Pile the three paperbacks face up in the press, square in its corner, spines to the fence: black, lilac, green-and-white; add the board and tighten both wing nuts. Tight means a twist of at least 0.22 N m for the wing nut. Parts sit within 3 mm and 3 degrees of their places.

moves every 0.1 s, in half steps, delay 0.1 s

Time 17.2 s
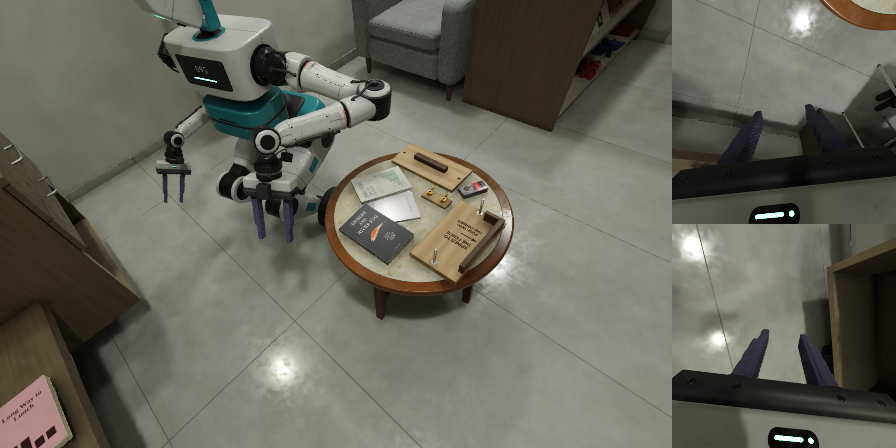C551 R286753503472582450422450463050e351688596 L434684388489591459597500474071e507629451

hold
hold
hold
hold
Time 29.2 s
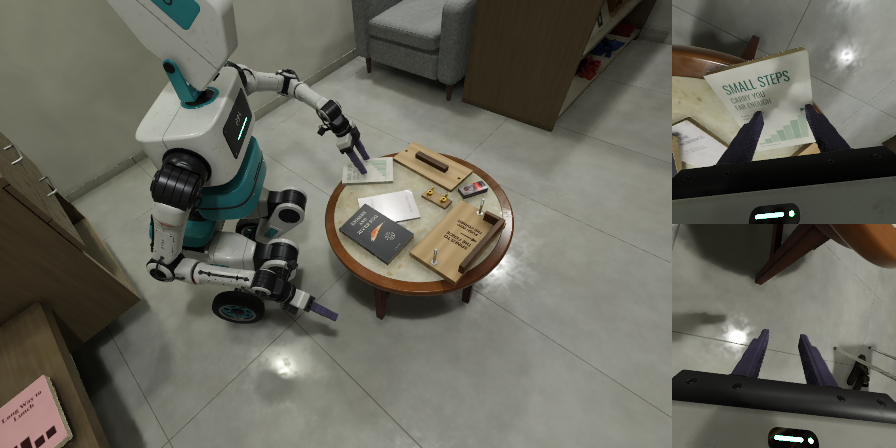C551 R459765369557582497568450446050e347699385 L497735509538592493517500599070e425673572

L500474484499502504500
L509466444494510503500
L513472412490516503500
L515480395489518505500
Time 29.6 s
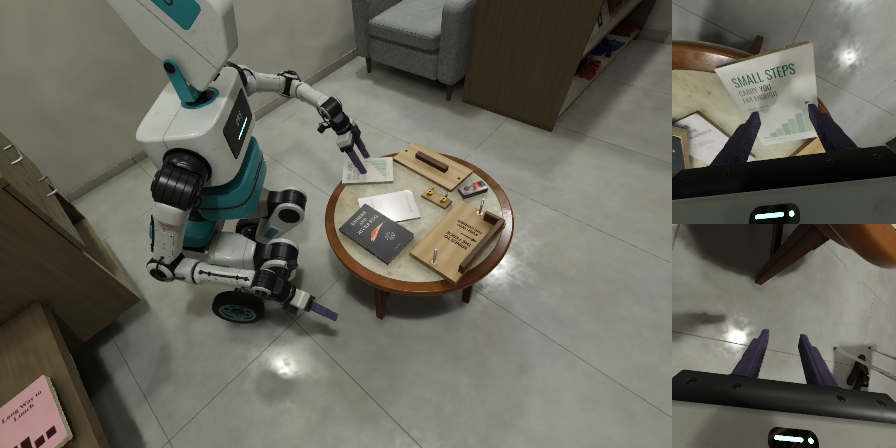C551 R459765369557582497568450446050e347700385 L497731504536593491519502598082e428675570

L516480391488518504500
L514480391490518503500
L513480394492520501500e547518429
L511480394494522501500e545514428
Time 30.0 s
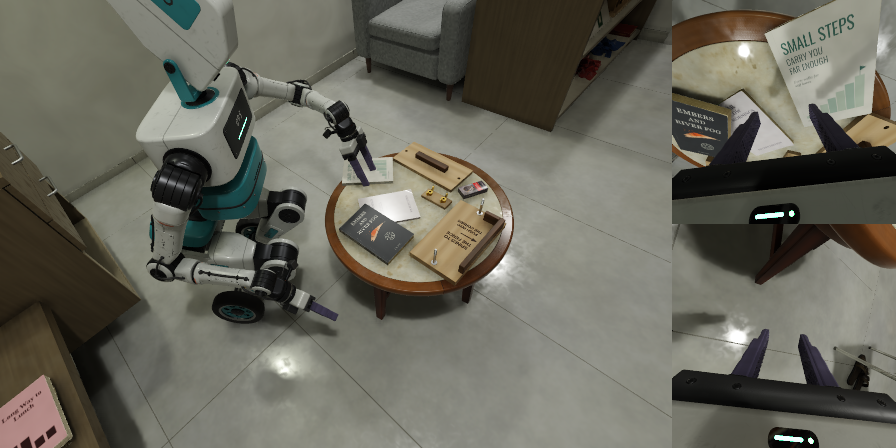C551 R459765369557582497568450446050e347700385 L500726480531593479532510594082e440679557

L509480394496522501500e545506426
L507480394498522498500
L507480394499524496500
L509482396503526494500
